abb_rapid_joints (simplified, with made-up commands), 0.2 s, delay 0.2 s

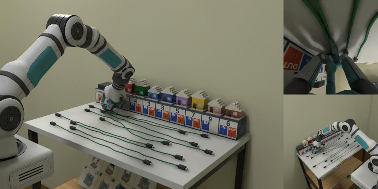R joints -9 48 74 39 50 -125, 738 233 13, 14 51 -85, -39 82 43, 16, tips 0 13 127, -12 11 111, 8 8 144, 14 -19 85, -8 -6 143. Torso joints 541. Base. Camera -357 -831 504, 76 60 -27, 62 -78 2
MoveAbsJ [-9.2,48.3,74.4,39.0,50.1,-125.3], v10, fine, tool0;
g_MoveTo 15.7;
Set_thumb [0.0,12.5,126.5];
Set_index [-12.4,11.4,111.2];
Set_middle [8.4,8.0,143.9];
Set_ring [13.8,-19.0,85.3];
Set_little [-8.2,-6.4,142.6];
Set_torso [540.8];
Set_base [0.0,0.0,0.0];

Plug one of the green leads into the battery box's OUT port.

MoveAbsJ [-11.8,40.5,82.0,37.5,41.2,-110.2], v200, fine, tool0;
g_MoveTo 22.8;
Set_thumb [0.0,27.7,99.9];
Set_index [-20.2,6.2,95.7];
Set_middle [-7.1,-6.8,128.9];
Set_ring [12.7,-17.1,92.6];
Set_little [8.2,6.2,128.2];
Set_base [-0.1,-0.2,0.0];
